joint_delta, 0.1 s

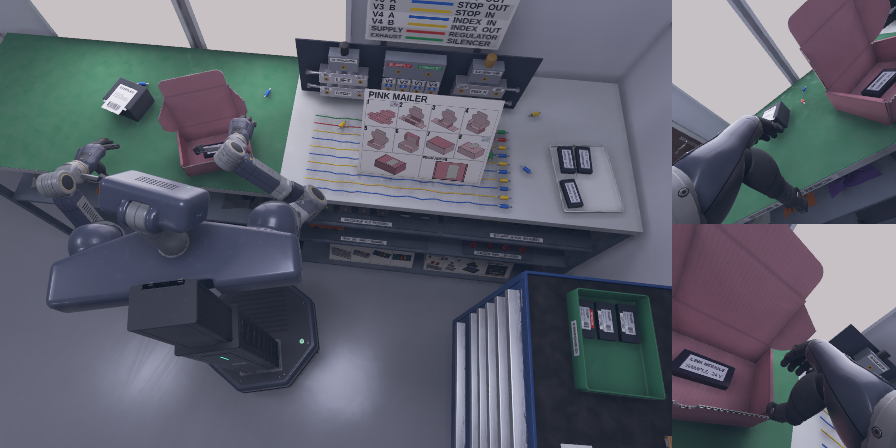R joints 20 44 -55 117 -2 -103 46, 508 -101 967, 30 -4 -95, 95 -12 30, 59, tips 15 10 124, 21 84 126, 4 84 126, -13 84 122, -27 86 110. L joints 49 34 -15 122 44 -104 -13, 447 310 990, 26 -6 -96, -94 20 -27, 96, tips 14 12 123, 21 -106 124, 4 -106 125, -12 -107 122, -28 -103 103. Torso joints 521. Base. Camera -323 -322 2140, 38 -4 -92, -12 -99 -1

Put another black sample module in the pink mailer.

R561476488514432495514500t500500500i500500500m500500500r500500500l500500500 L499503500500501498502500t500500500i500500500m500500500r500500500l500499499 T499 B500500500
